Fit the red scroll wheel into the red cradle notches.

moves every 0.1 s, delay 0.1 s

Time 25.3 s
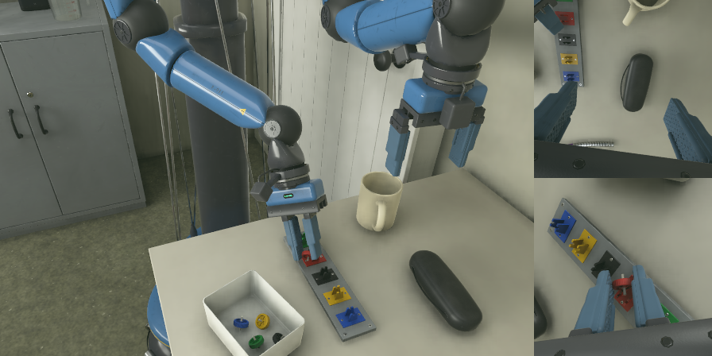C537 R520642381521584449411538525023e445562448 L560593379500600500598500522094e540558452

R510495508485477513500
R509496508485478515500
R507496508486480515500
R505496505487484513500
R504497503490488510500
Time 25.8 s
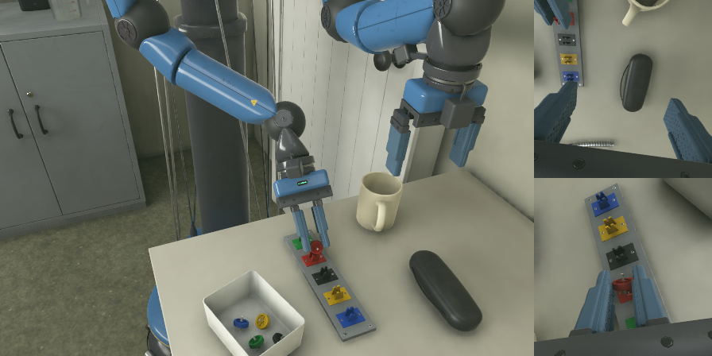C537 R524640384524573436403512477023e445562451 L561593379500600500598500522094e540558452

R502498501495493505500
hold
R500500500500500500500
hold
R500500500
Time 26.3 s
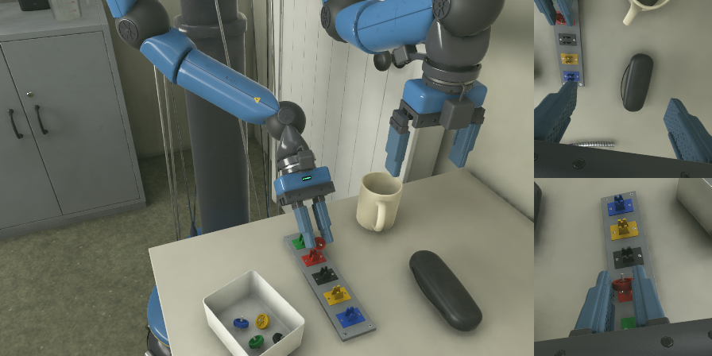C537 R525639385525569432406500465023e445562452 L560593379500600500598500522094e540558452

R496501499
R493502498
R495502498
hold
hold
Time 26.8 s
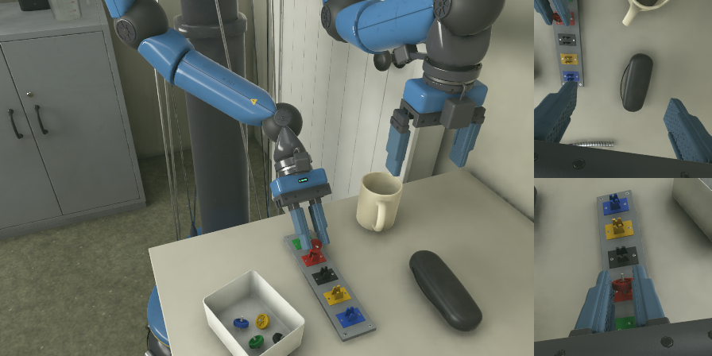C537 R524640384525569432406500466023e444562452 L560593379500600500598500522094e540558452

hold
R500500501
R500502501
R500504500
R500504500
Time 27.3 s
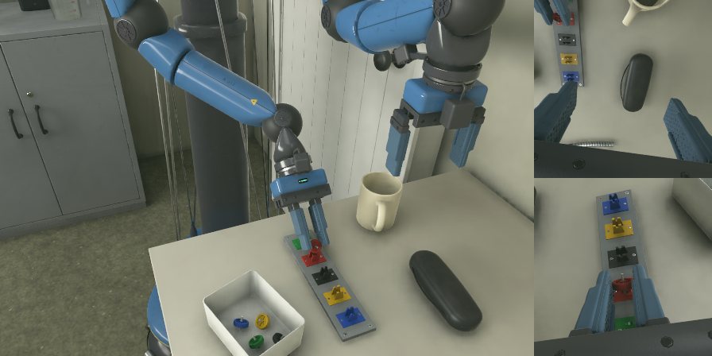C537 R524640384525569432406500466023e444562452 L560593379500600500598500522094e540558452

R500500500
hold
hold
hold
hold
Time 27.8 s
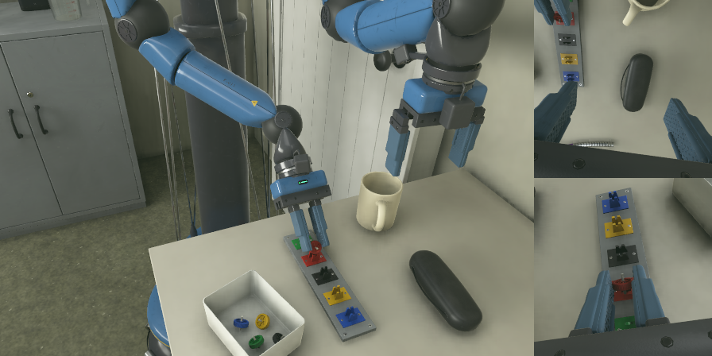C537 R524641384525569432406500466023e445562452 L560593379500600500598500522094e540558452

hold
hold
R500498499
R500496500
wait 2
R500499500
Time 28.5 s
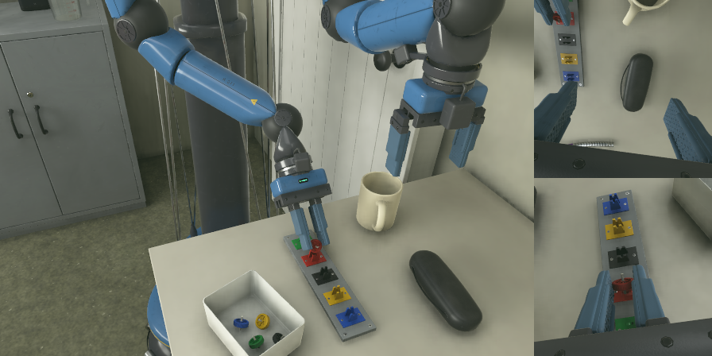C537 R524640384525569432406500466023e444562452 L560593379500600500598500522094e540558452

hold
R499500500499500500500
R499500499498502500500
R499499499497503499500
R500498499498502499500
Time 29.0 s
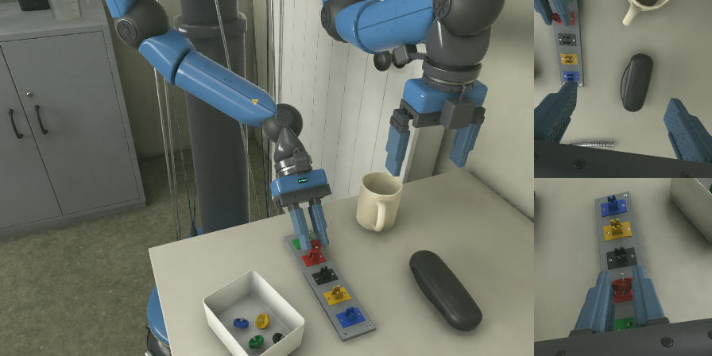C537 R523640384524567430405500467023e444562452 L560593379500600500598500522094e540558452

R500499500
hold
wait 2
R500500501500501500500
R500501501
R500502500
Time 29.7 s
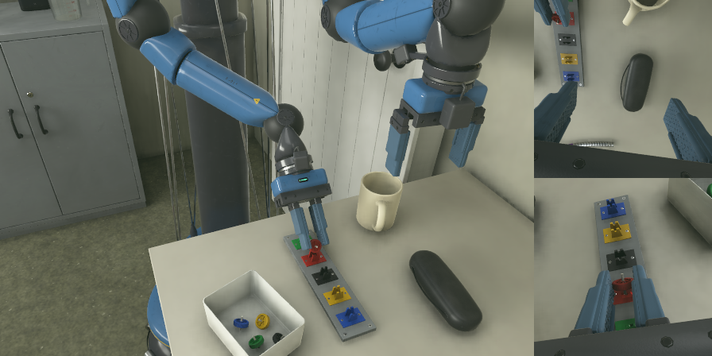C537 R523639384523566429405500469023e445562452 L560593379500600500598500522094e540558452

R500503500
R500503500
R500503500
R500504500
R500506500
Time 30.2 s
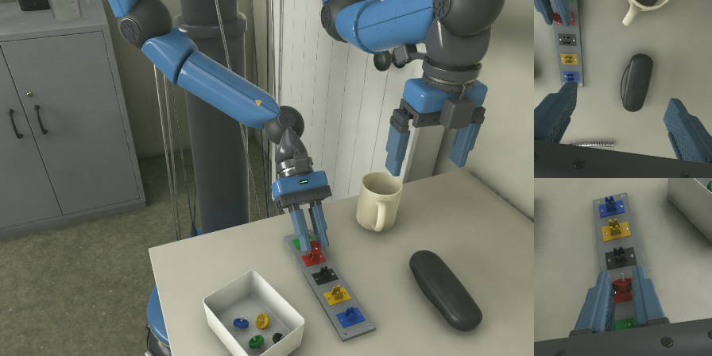C537 R523641384523566429405500469023e446562452 L560592379500600500598500522094e540558452

R500500500
hold
hold
hold
hold
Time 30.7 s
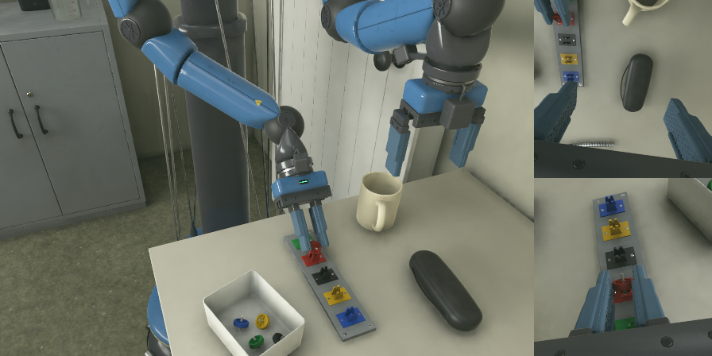C537 R523641384523567429405500469023e446562452 L560593379500600500598500522094e540558452

hold
R500497500
R500495500
hold
R500499500
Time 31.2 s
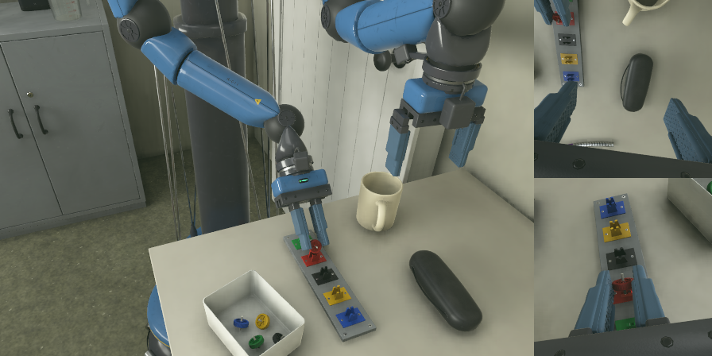C537 R524640384523567429405500469023e445562452 L560593379500600500598500522094e540558452

hold
hold
R500501500495500498500
R500501500491500497500
R500500500494500498500
hold
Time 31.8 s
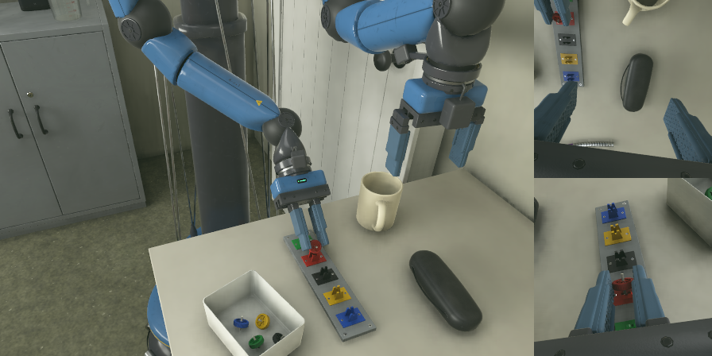C537 R523640384524560424405500469023e446562452 L560593379500600500598500522094e540558452

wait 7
R500501500
hold
hold
hold
R500497500504500501500
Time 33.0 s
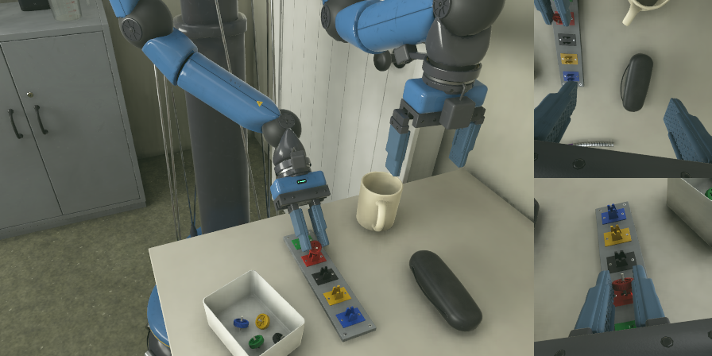C537 R524640384524560424405500469023e446562452 L560593379500600500598500522094e540558452

R500495500509500503500
R500497500514499505500
R500500501517498507500
R500501501518498507500
R500501500519499507500
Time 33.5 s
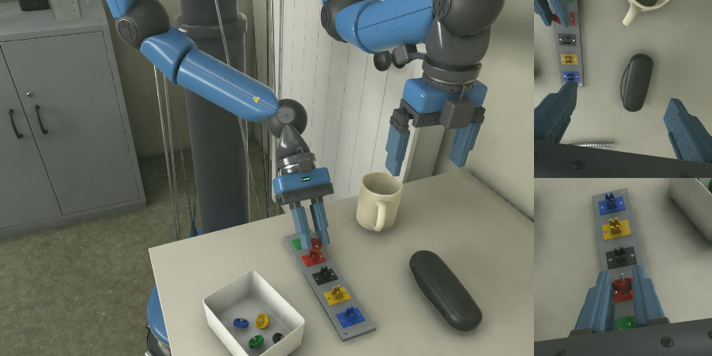C537 R523639384521575437405499468023e445562451 L560593379500600500598500522094e540558452

R501500500520498507500
R500501501519498506500
R500501501517498506500
R500500501514498505500
R500500501508499503500
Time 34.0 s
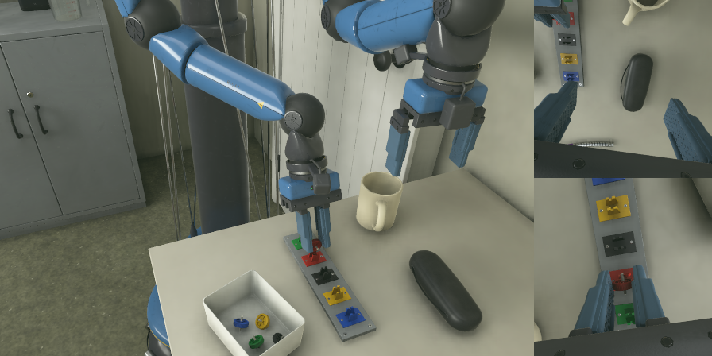C537 R524640384512594468407500464023e452559443 L560593379500600500598500522094e540558452

R500500500503500501500
hold
hold
hold
R499500500
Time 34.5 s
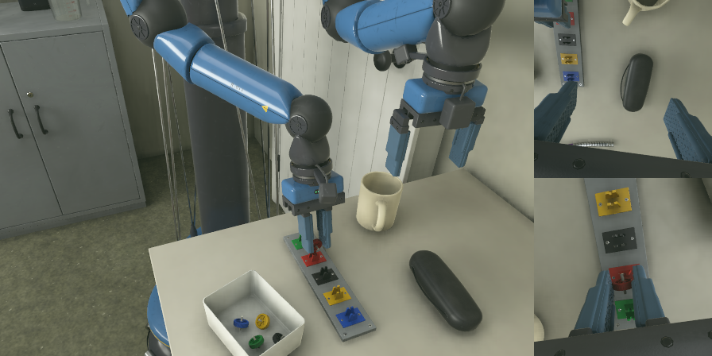C537 R524640384510596475407500464023e455557441 L560593379500600500598500522094e540558452

R499501501
R499503501
R500503500
R500503500
R500504500
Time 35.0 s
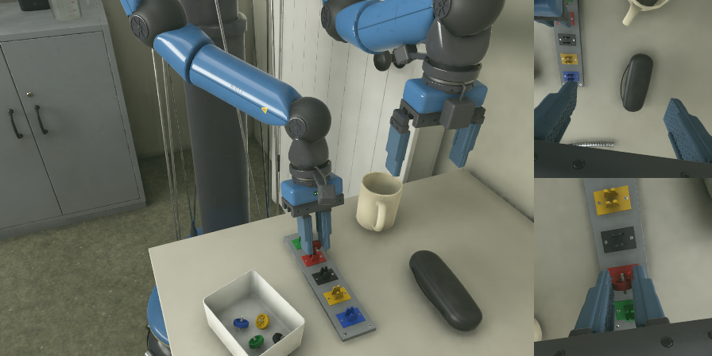C537 R524641384510596475407500464023e455557441 L560593379500600500598500522094e540558452

R500505500
R500505500
R500505500
R500504500
R500504500
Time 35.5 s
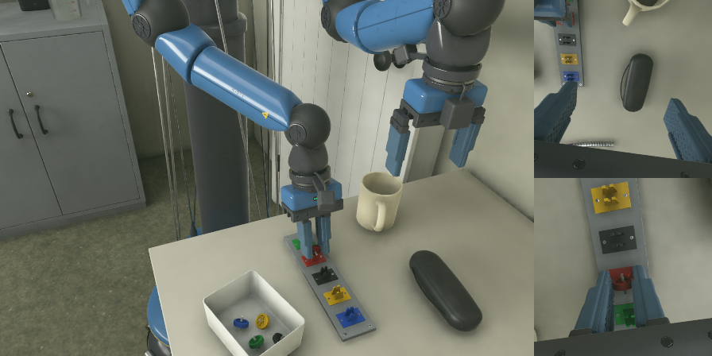C537 R524644384510596475407500464023e456557440 L560593379500600500598500522094e540558452

R500504500
R500503500
hold
hold
R500500501501500500515
hold
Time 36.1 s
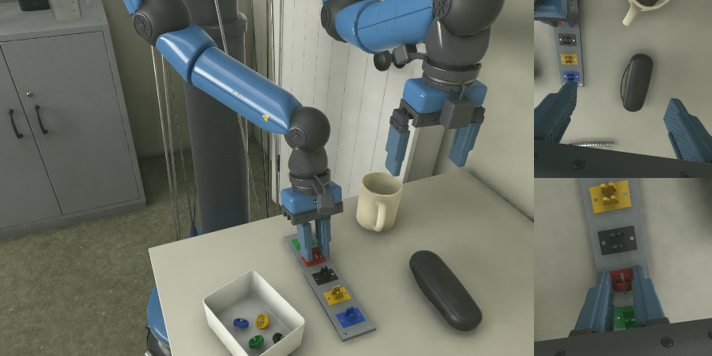C537 R524645384510596475407500464023e457556439 L560593379500600500598500522094e540558452

hold
hold
R500500500
hold
R499496500
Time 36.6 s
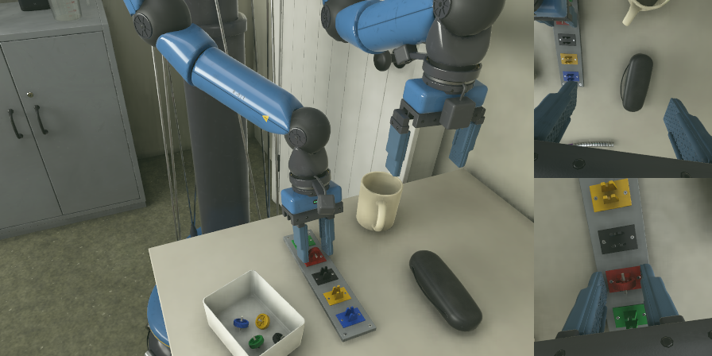C537 R524645384510596475407500464038e457556439 L560593379500600500598500522094e540558452

R500489500
R499479501
R499468503
R499460504
R498457505
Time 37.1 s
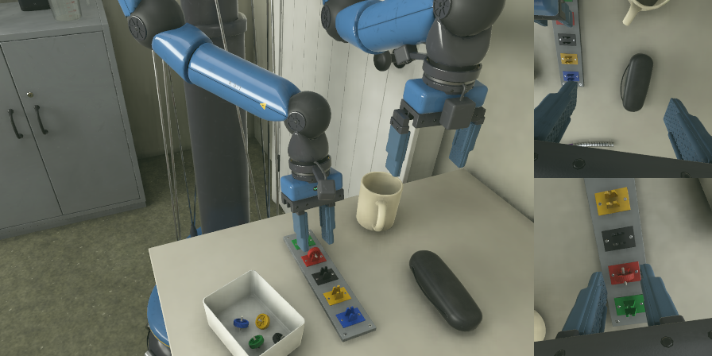C537 R523636385510596475407500464038e453558442 L560593379500600500598500522094e540558452

R498463505
R499474503
R500485502
R500494501
hold
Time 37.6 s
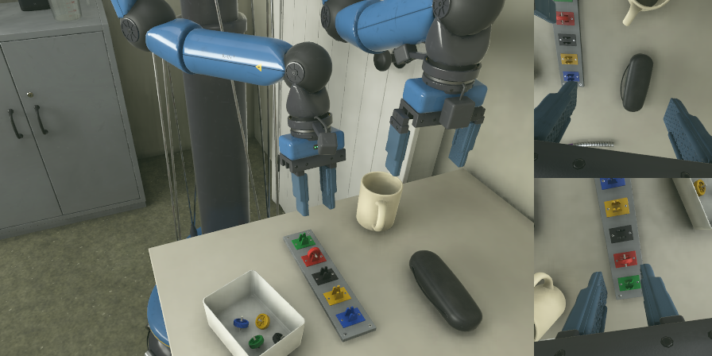C537 R522619387510596475407501464038e450560445 L560593379500600500598500522094e540558452

hold
hold
hold
hold
hold
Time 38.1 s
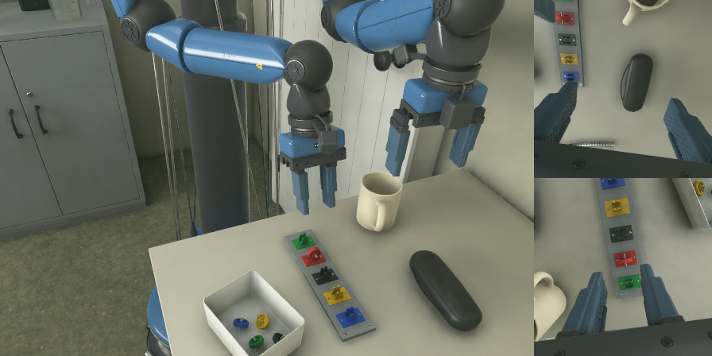C537 R522619387510596475407500464038e450560445 L560593379500600500598500522094e540558452

hold
hold
hold
hold
hold
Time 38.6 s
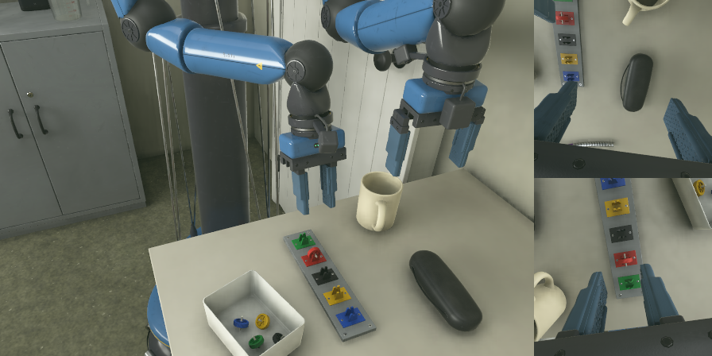C537 R522619387510596475407500464038e450560445 L560593379500600500598500522094e540558452

hold
R498498495501505499462
R495497488503510499500
R492495479505516498500
R490493471506522497500
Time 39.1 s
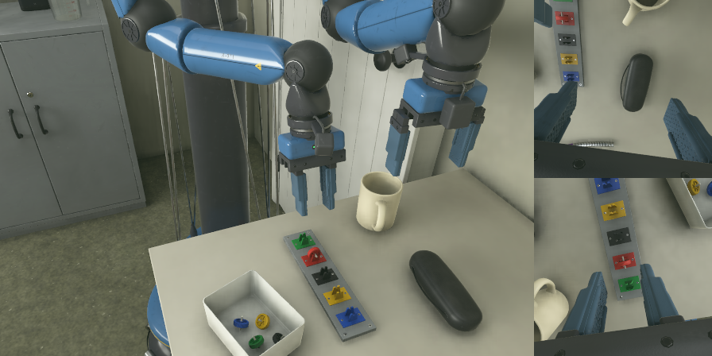C537 R521618384509597477404502471038e450559443 L560593379500600500598500522094e540558452

R488491466507525497500
R487490465508527498500
R487490465508528498500
R487490464507528499500
R486490464506528500500
